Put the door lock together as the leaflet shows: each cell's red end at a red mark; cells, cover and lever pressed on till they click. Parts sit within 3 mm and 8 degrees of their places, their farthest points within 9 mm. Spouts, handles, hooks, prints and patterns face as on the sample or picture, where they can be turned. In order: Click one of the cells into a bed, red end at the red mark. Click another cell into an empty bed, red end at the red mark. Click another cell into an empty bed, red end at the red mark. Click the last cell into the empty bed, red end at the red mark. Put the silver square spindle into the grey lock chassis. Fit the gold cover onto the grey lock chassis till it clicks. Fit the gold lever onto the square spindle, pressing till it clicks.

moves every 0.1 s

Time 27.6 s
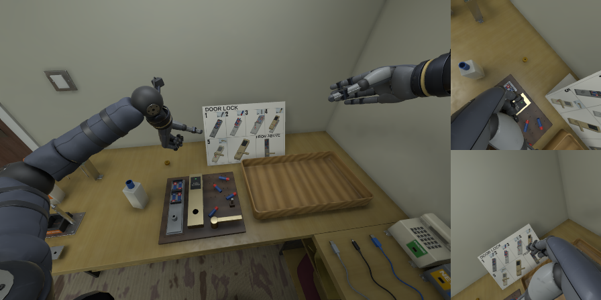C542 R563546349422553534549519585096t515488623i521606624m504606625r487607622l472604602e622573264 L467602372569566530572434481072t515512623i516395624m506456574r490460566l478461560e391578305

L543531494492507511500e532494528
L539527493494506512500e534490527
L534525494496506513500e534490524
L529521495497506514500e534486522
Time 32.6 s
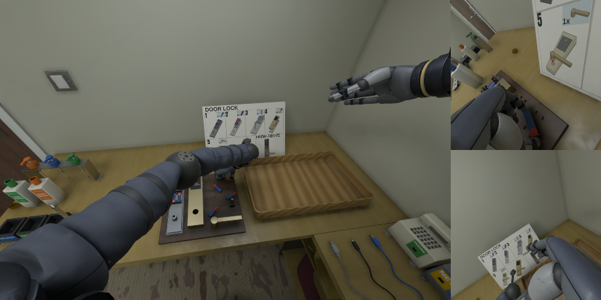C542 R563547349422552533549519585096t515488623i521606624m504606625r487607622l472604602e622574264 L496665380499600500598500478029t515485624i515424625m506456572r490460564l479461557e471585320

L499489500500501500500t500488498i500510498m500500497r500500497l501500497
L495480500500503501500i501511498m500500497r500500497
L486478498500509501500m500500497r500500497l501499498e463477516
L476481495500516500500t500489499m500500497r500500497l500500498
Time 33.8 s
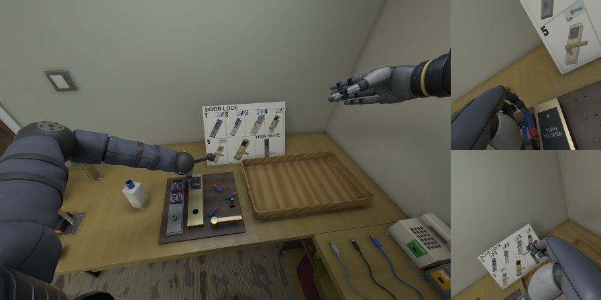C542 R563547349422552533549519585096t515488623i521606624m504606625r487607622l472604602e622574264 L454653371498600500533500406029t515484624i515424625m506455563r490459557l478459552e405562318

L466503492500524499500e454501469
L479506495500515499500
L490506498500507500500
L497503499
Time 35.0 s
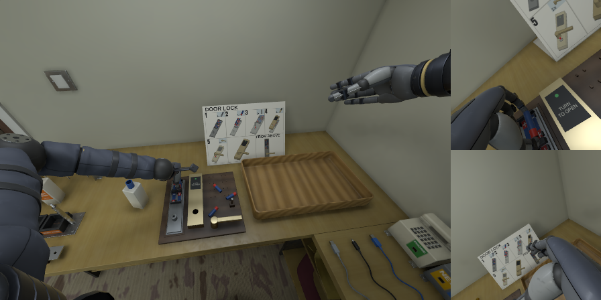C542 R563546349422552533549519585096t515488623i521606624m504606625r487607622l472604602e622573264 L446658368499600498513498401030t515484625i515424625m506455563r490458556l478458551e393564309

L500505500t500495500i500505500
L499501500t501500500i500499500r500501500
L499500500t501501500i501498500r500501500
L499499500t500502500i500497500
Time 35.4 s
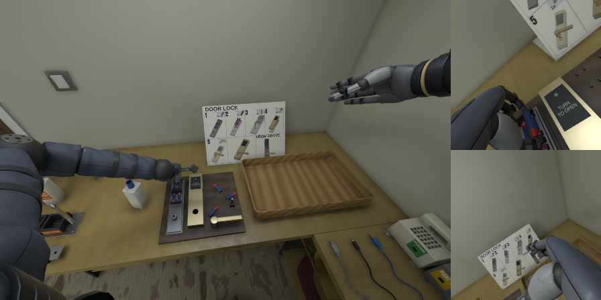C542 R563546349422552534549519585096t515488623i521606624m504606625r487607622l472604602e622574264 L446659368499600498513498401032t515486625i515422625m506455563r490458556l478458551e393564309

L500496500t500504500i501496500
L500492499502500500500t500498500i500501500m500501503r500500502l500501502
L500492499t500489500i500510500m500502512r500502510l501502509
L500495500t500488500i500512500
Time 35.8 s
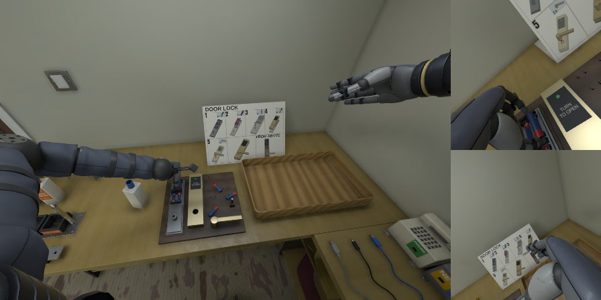C542 R563546349422552534549519585096t515488623i521606624m504606625r487607622l472604602e622574264 L446656368499600500513500401025t515482625i515426626m506457570r490460562l479460556e392563309

L500498500t500487500i500511500r500501507
Lt500496499i500504499m500499502l500500501
L500501500t501491498i501508498m500500498r500499498l500500498
Lt500499499i500502499m500499500r500499500l500501500
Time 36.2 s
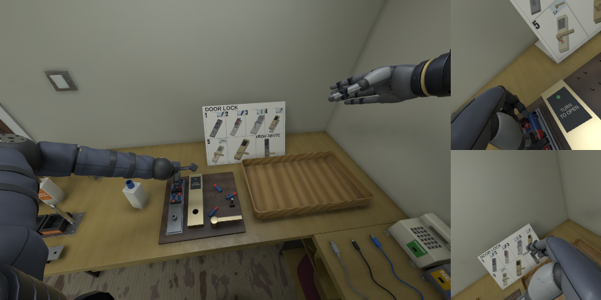C542 R563546349422552533549519585096t515488623i521606624m504606625r487607622l472604602e622573264 L446656368499600500513500401010t516471624i516436624m506456573r490460565l479461558e392563308

L500502500t500495499i500505499m500500499r500500499l500500499
L500502500t499501501i499498501m500500501r500500501l500500501
L500502500t500499500i500500501
L500503500t500502501i500496501m500500501
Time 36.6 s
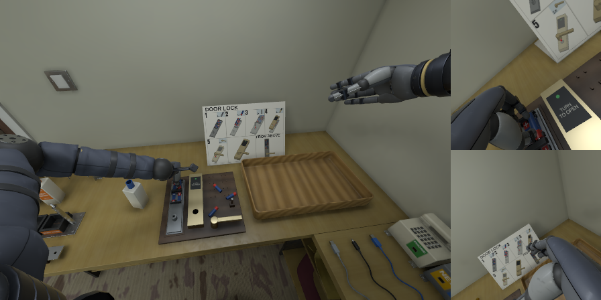C542 R563546349422552534549519585096t515488623i521606624m504606625r487607622l472604602e622574264 L446657368499600500513500401009t515471624i516437625m506457574r490460565l479461559e392564309

L500505500i499498501
L500508500i499497501
L500510500
L499513499e505502504
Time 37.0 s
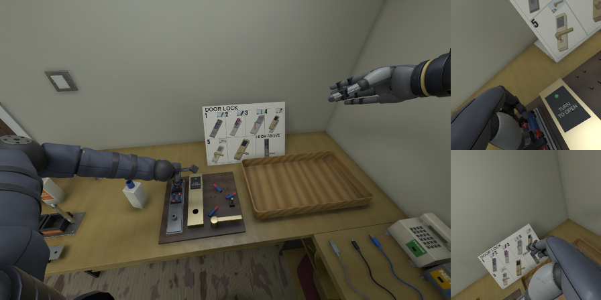C542 R563546349422552534549518585096t515488623i521606624m504606625r487607622l472604602e622574265 L446658369499600501513501401010t515471624i515436625m506456574r490460566l479461559e392565310

L499515499i499496501e504503503
L498516499
L497517499
hold
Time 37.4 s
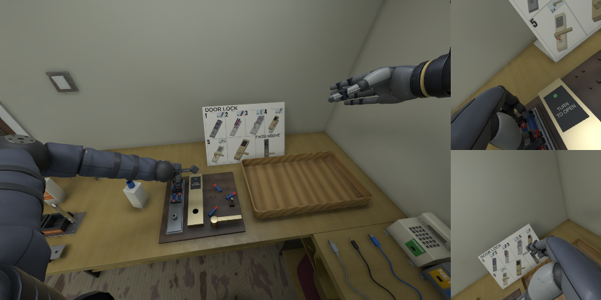C541 R563546349422552534549518585096t515488623i521606624m504606625r487607622l472604602e622574265 L446659370499600501513501401010t514471624i515435625m506456574r490460566l479461559e393565311

L497517500
Lt502501501i499497501
Lt503502501i500496501
L499507499
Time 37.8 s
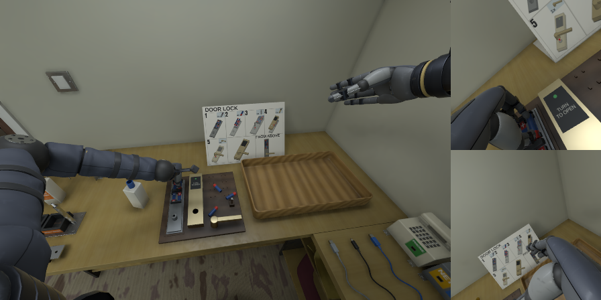C541 R563546349422552534549518585096t515488623i521606624m504606625r487607622l472604602e622574265 L447659370499600501513501401010t513471624i515435626m506456574r490460566l479461559e393565311

L503493498500499500500t504502501
L514486496501496499500t504502501i499497500
L528485492501493498500t500501500i499500500e514497511
L540490488501490498500t499499499i500502499e524500518
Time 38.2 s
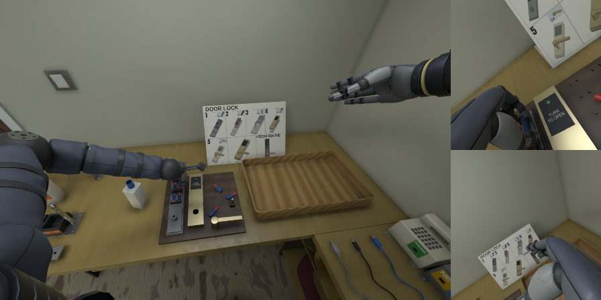C542 R563546349422553533549518585096t515488623i521606624m504606625r487607622l472604602e623573264 L455654366501600501520501402014t517473625i515432626m506456574r490460566l479461559e396564311

L546494487501489498500e532506521
L548498487500488497500t499499500e537510521
L547500487500488497500e540510520
L546500486501488497500e542510518
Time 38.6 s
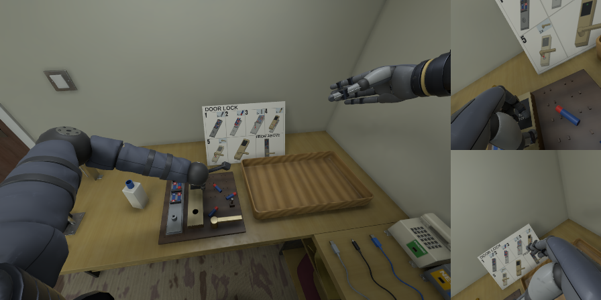C542 R563546349422553533549519585096t515488623i521606624m504606625r487607622l472604602e622573264 L475653360505600502537500407012t516472625i515434625m506456574r490460566l479461559e410567320

L547499486501488497500e544513515
L547499486501488498500e544514512
L545500487501489498500e545511510
L537501489501491498500
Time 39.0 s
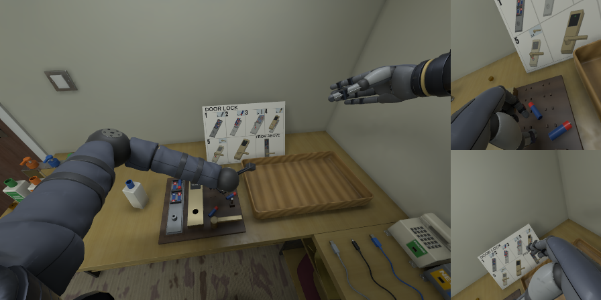C542 R563546349422552534549519585096t515488623i521606624m504606625r487607622l472604602e622573264 L495653355508600505552500415012t516472625i515434625m506456574r490460566l479461559e429572326

L526500493500493498500
L514500496500496499500
L505500498
hold
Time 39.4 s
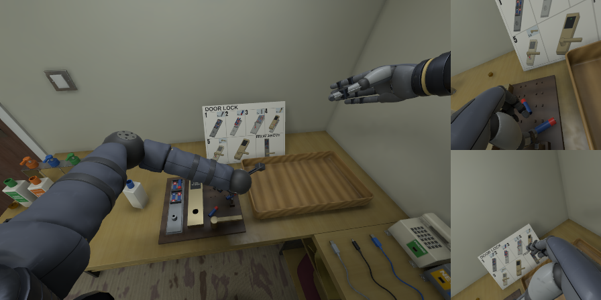C542 R563546349422552534549518585096t515488623i521606624m504606625r487607622l472604602e622573264 L500653354508599506557500418012t516472625i515434625m506456574r490460566l479461559e437574327

hold
L501501501
L506508504
L510516507
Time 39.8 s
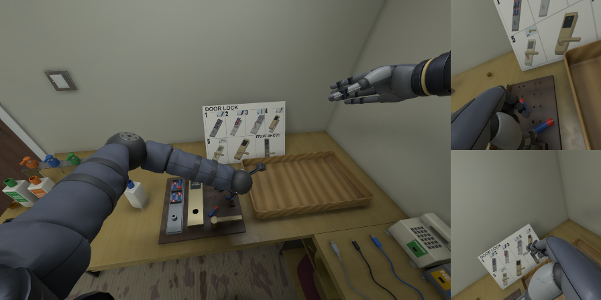C542 R563546349422552534549519585096t515488623i521606624m504606625r487607622l472604602e622573264 L502655355508599506557500418012t516472625i515434625m506456574r490460566l479461559e438575327

L511521507
L509522506
L506518504
L502513501t499496500i500503500e505506498
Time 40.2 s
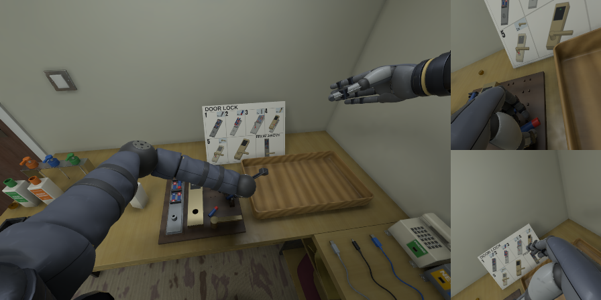C542 R563546349422552533549519585096t515488623i521606624m504606625r487607622l472604602e622573264 L505663357508599506557500418012t515472625i515434625m506456574r490460566l479461559e443581326

L500508500t499495500i500504500e503501499
Lt500495500i500504500
Lt500495500i500504500
Lt500494499i500504500
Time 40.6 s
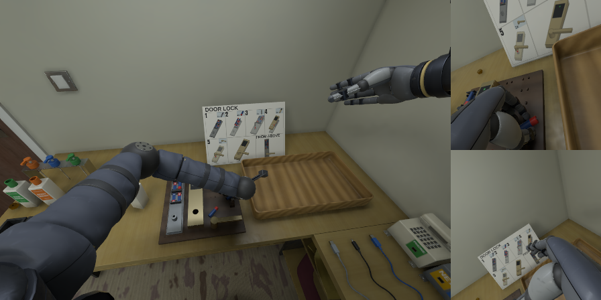C542 R563547349422552534549519585096t515488623i521606624m504606625r487607622l472604602e622574264 L505665358509599506557500418004t515467625i515439625m506456574r490460566l479461559e444582326

Lt500494499i500504500
Lt500498499i500501500
Lt501494498i501505498
Lt501490497i501510497m500500497r500500497l500500498
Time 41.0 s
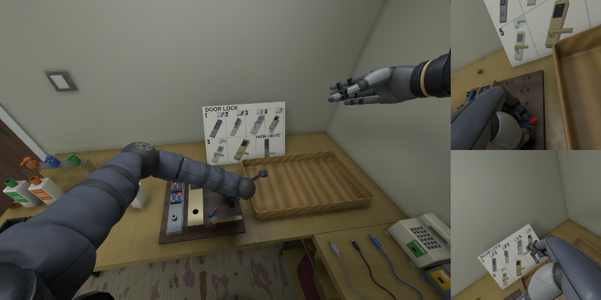C542 R563547349422552534549519585096t515488623i521606624m504606625r487607622l472604602e622574264 L505665358508599506557500418002t515465624i516440625m506456574r490460566l479461559e444581326

L499499500t501486496i502513496l501500497
L499489500500501500500i502512496m500500497
L496479500500504500500i502512496m500500497r500500497l501499497
L486477499500513500500t502487496m500500497
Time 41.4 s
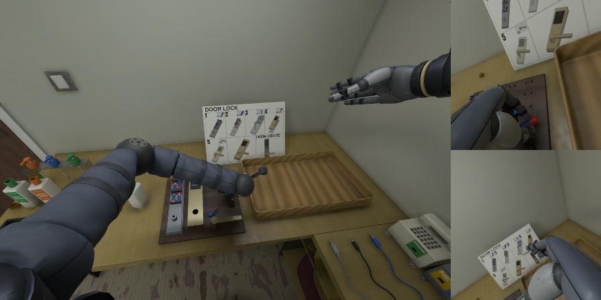C542 R563547349422552533549519585096t515488623i521606624m504606625r487607622l472604602e622574264 L504659357509599506553500415001t515464624i516441625m506456570r490460562l479460556e441579326

L476482498500522500500m500500497r500500497l500500498
L468488498500528500500m500500497r500500497l500500498e447476496
L464492498500532500500e442476490
L463495497500533500500m500500497r500499497l500499498e441479484
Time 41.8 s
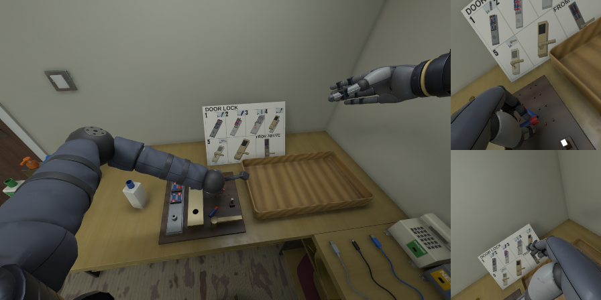C542 R563546349422552533549519585096t515488623i521606624m504606625r487607622l472604602e622574264 L490654356510600502512500401001t515464624i516441625m507456567r491460559l479460553e421570324

L464497496500533500500e445480480
L464498496499533500500m500500497l500499498e449484476
L464498497499533500500r499499499e452490472
L464499497500534499500e457490471
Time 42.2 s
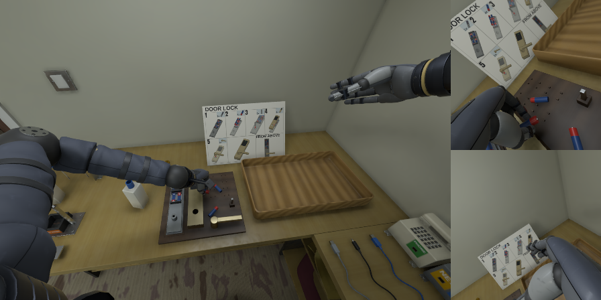C542 R563546349422552533549519585096t515488623i521606624m504606625r487607622l472604602e622574264 L475654354509600496464500407001t515464624i516441625m507456564r490458557l478459551e399563314

L466499497500532499500m500499499r499499499l500499499e469486477
L476499498500523500500
L487499500500513500500
L493500499500509500500
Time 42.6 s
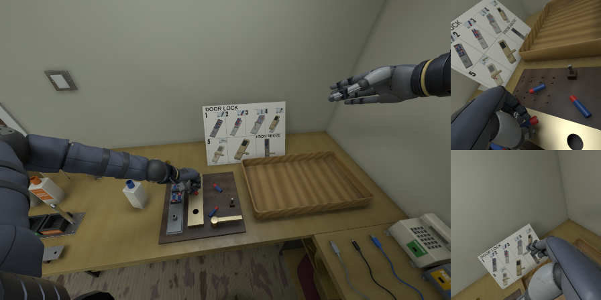C542 R563546349422552534549519585096t515488623i521606624m504606625r487607622l472604602e622573264 L466653353508599494438500421001t515464624i516441625m507455563r490458556l478458550e391557308

L493500499500508500500
L493500499499507500500e503489502
L492500499499507500500
L491500499500507501500e505488503
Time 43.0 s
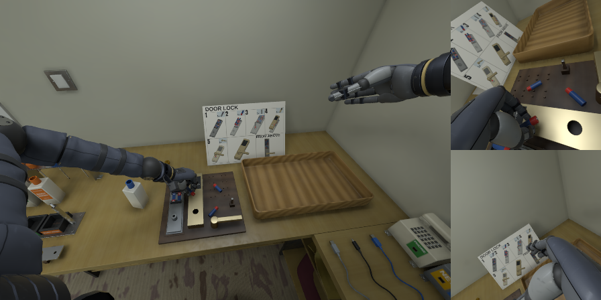C542 R563546349422552534549518585096t515488623i521606624m504606625r487607622l472604602e622573264 L462653353508599492430500429001t515464624i516441625m507455563r490458556l478458550e392552309

L492500499500507501500e501493500
L492500499500507500500e498499498
L491500500500508500500e495503496
L491500499500509500500e491508493
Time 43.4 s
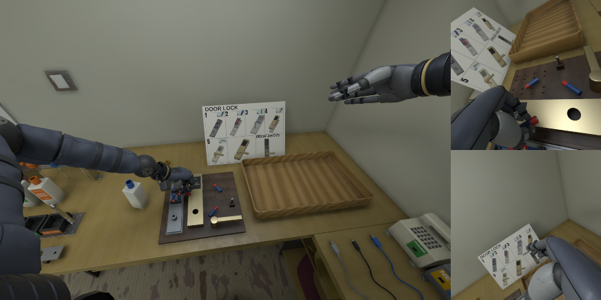C542 R563546349422552533549519585096t515488623i521606624m504606625r487607622l472604602e622573264 L458653353506599492423499437001t515464624i516441625m507455563r490458556l478458550e391550308

L493501498500509500500e486516489
L492500499500509499500e484520486
L490500499500508500500e486517487
L490500499500508500500
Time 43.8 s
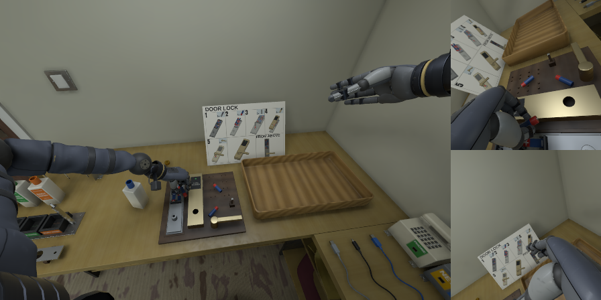C542 R563546349422552534549518585096t515488623i521606624m504606625r487607622l472604602e622573264 L455653352505599491415500447001t515464624i516441625m507455563r490458556l478458550e386557303

L491499499500509500500
L489500499500511500500
L481501498500518500500
L475502497500524500500
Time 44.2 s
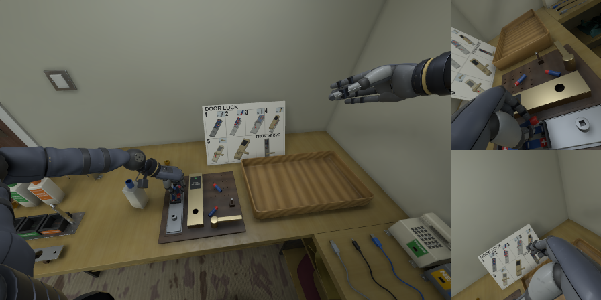C542 R563546349422552534549519585096t515488623i521606624m504606625r487607622l472604602e622573264 L448653352503599490406500466001t515464624i516441625m507455563r490458556l478458550e382562299

L478504498500520499500
L487506499500512499500
L495505500500506500500
hold
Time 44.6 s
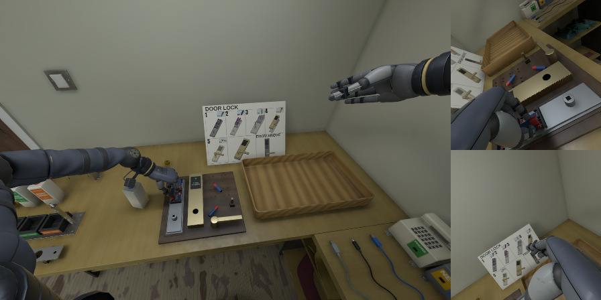C542 R563546349422552533549519585096t515488623i521606624m504606625r487607622l472604602e622573264 L443655351502599490402501482001t515464624i516441625m507455563r490458556l478458550e383565299

hold
hold
L499504499501500501500
L499509499502500501500
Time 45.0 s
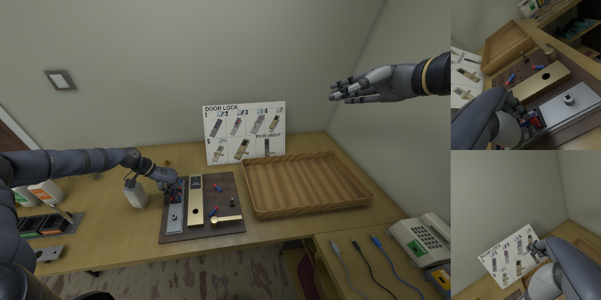C542 R563546349422552534549519585096t515488623i521606624m504606625r487607622l472604602e622573264 L443656351501600490402500482001t515464624i516441625m507455563r490458556l478458550e383565299

L500510499
L500507500t502491497i502510497r500499500
Lt501497499i501503499
L500500500t500501500i500499500r500501500
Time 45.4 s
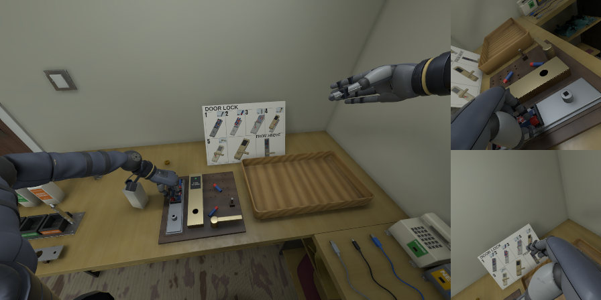C542 R563546349422552533549519585096t515488623i521606624m504606625r487607622l472604602e622573264 L443659351501600491402500482002t515465624i516440626m507455563r490457556l478458550e383567299

L500498500t499502500i499498500r500501500
L500497500t500503500i499497500
L500496502e500495500
L500494504t500495500i500505500m499502511r500502510l501503509e502495503
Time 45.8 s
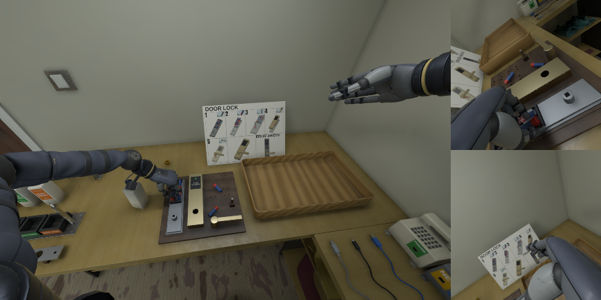C542 R563546349422552533549519585096t515488623i521606624m504606625r487607622l472604602e622573264 L443658351501600491402500482007t515468625i515437626m507455563r490458556l478458551e383566299

L500495505
L500498504i501506500
Lt500495500i501506500
L500502500t500495500i501506500
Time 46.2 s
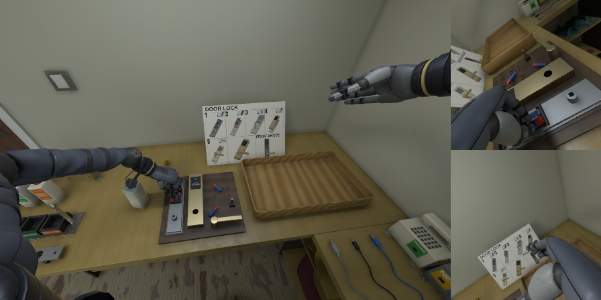C542 R563546349422552533549519585096t515488623i521606624m504606625r487607622l472604602e622573264 L443657353501600491402500482000t515461625i516445626m506457574r490460566l479461559e384566300

L500505500t500495500
L500507500t501494498i501507498
L499509500t501490496i502512496m501500498r500499498l500500498
L499511500t501489496i502512496m501500497r500500497
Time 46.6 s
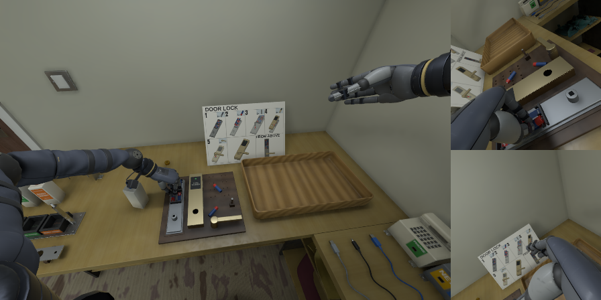C542 R563546349422552534549518585096t515488623i521606624m504606625r487607622l472604602e622574264 L443659354502600492402500482000t515459624i517448626m506457573r490460565l479461558e384567301

L499513499t501487496i502513495l501500497
L498514500t501486496i502514495m500500497r500500497
L498513500t501485495m500500497r500500497l501499497
hold
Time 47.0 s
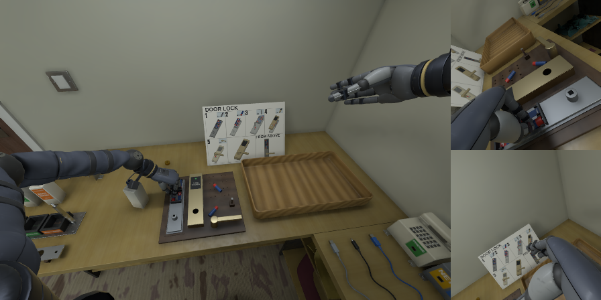C541 R563546349422552534549518585096t515488623i521606624m504606625r487607622l472604602e622574265 L443660354502600492402500482000t516459625i517449626m507457569r490460561l479460555e385568302

Lt501488496i502511496m500500497r500500497l500500498
Lt500489497i501510497m500500497l500499498
L498510499t500489497i501509497
L501498498500501500500t500495498i500503499m500500501r500499501l500500501
